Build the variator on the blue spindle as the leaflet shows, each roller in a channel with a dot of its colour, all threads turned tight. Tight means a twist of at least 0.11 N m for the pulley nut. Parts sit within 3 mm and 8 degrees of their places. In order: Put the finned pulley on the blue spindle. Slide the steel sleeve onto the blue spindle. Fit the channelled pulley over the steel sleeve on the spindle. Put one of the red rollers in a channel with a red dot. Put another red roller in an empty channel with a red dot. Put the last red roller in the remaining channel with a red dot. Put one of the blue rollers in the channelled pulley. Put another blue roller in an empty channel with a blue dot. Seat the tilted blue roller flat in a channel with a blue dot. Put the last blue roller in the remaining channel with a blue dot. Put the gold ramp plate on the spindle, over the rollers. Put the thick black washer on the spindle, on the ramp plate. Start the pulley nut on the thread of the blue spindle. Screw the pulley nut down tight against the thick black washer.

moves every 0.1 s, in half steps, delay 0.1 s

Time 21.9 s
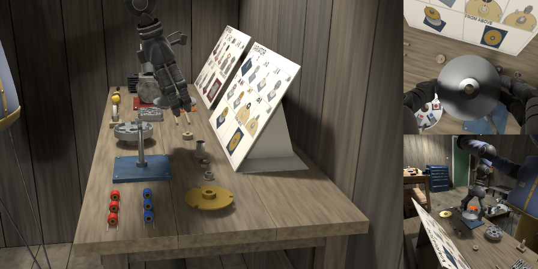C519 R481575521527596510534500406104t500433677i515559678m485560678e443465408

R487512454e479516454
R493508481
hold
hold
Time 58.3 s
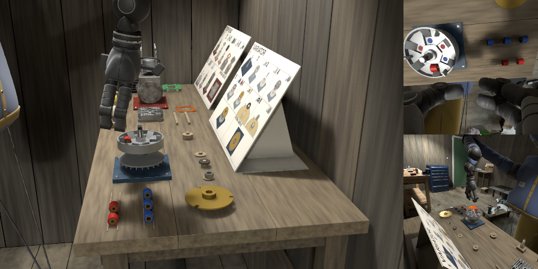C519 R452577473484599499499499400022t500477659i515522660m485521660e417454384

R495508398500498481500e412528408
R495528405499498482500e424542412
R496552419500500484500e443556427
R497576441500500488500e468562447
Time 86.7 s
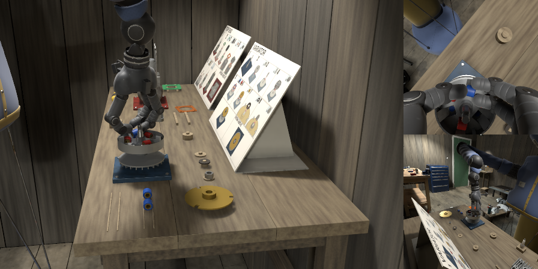C519 R457590509487597518573497568007t500483659i515510659m485515661e438475394

hold
hold
hold
Rt500501499m500498499
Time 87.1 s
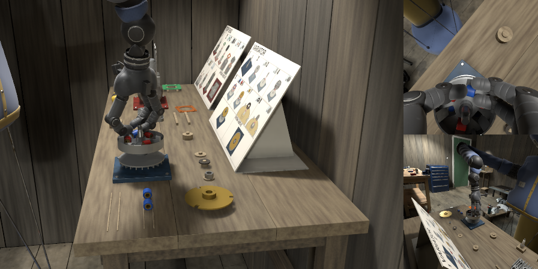C519 R457591509487597518573496568007t500483659i515510659m485515661e438475394

Rt500499500m500499500
Rt500498500i500502500m500502500
Rt500497500i500503500m500503500
Rt500497500i500504500
hold
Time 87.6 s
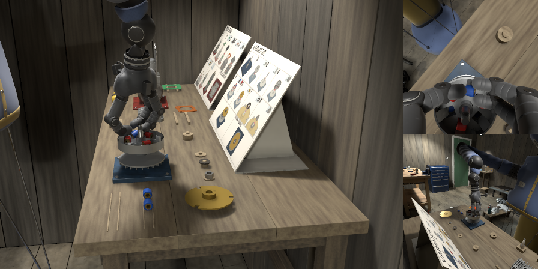C519 R457591509487597518573497568012t500480659i515512659m485517660e438475394

Rt500499500
Rt500501500
R498490501m500501501
R498478501m500502501
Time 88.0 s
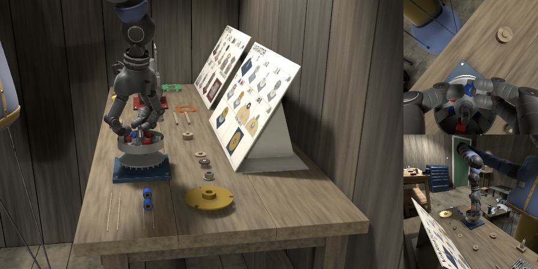C519 R457590509487597519573497568013t500480659i515514660m485518660e438475394

R497456502t500496500i500507500m500505500e484476493
R497434502m500504499e477460493
R503434482500488496500t500497499i500507500
R512454446498470492500
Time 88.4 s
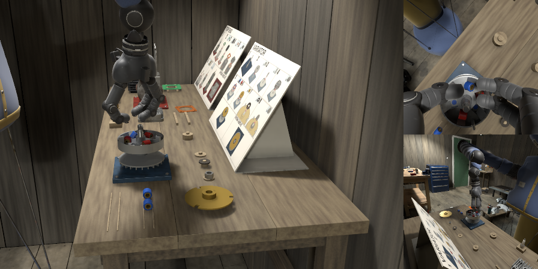C519 R457579508488598518571495570022t500477659i515520660m485522660e433468392

R517478415496456489500
R517490404495450487500e450486451
R518496401495446487500e449486454
R519498403495446487500e449488458
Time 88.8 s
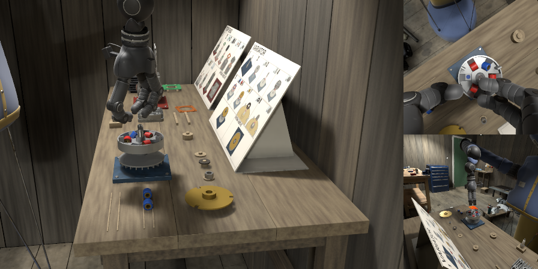C519 R461577489492599513543492590023t500477658i515522660m485522660e423464382

R520498404493446488500
R519498403491446489500
R519504403489448490500
R520514404489448490500e461504465
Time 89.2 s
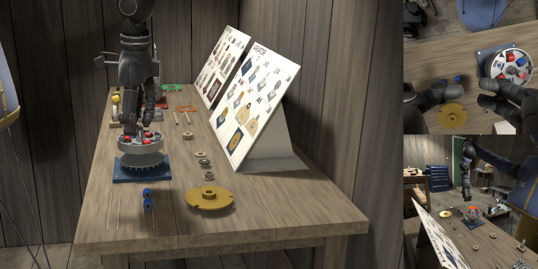C519 R465577468495600507505493600023t500477658i515522660m485522660e413464374

R519534414490452492500e470512469
R515554428491460493500
R510576450492472495500
R506588471495484496500
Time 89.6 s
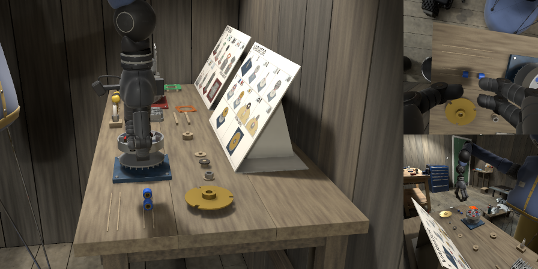C519 R469588452498600502476498597023t500477658i515522660m485522660e409469368

R502586487496492498500e519544493
R499568498e520536498
R499542503e513524499
R497518502
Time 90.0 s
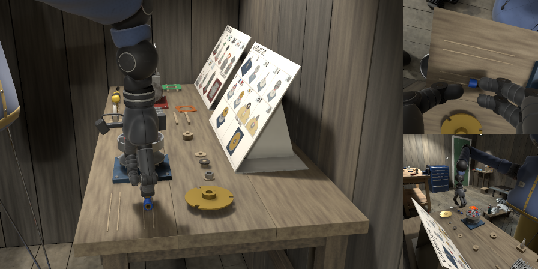C519 R469603450499600500472499596023t500477658i515522660m485522660e413476368

R498502501
hold
hold
R498512508499500498500
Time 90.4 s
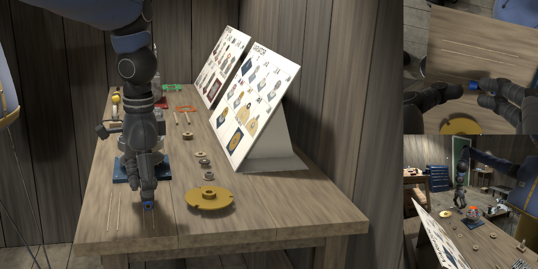C519 R469603450499600500472499596023t500477658i515522660m485522660e413476368

R497524514
R497530511
R499524505
R499512503501500497500
